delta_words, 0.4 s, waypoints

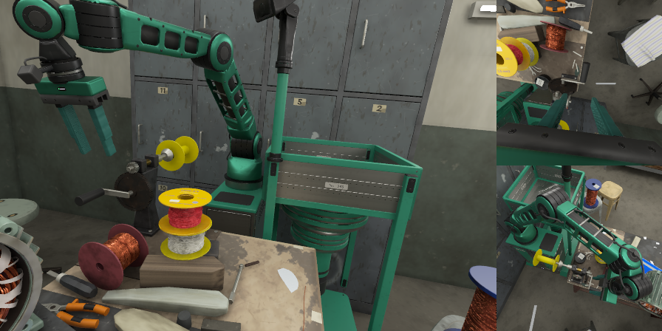R -355 140 599, 11 94 33, -98 5 19, 59. Camera 392, 2 25 97, 100 -8 0

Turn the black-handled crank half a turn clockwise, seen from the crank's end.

R left 11 down 63 near 45 tipnear 4 cw 1 tipleft 4
